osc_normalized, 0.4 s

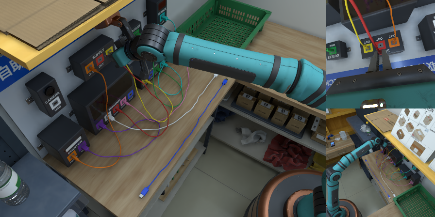R 995 62 336, 80 -14 -59, 17 99 0, 10. Camera 551 615 906, 26 -57 -78, -91 -42 0

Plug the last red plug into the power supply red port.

[0.004, -0.002, -0.002, 0.000, 0.000, 0.000, 1.00]
